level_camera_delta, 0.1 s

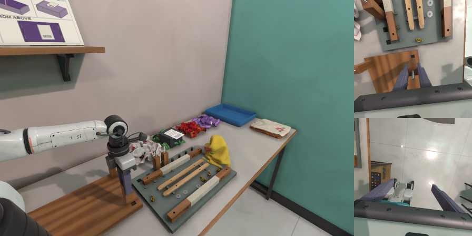R 356 192 27, 0 100 0, 66 0 -75, 128. L -190 491 454, 0 100 0, 65 0 -76, 27. Base. Head 49 24. Camera 608, 0 41 91, 100 0 0

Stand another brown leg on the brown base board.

R500500500 L503503503500500500474 B500500500
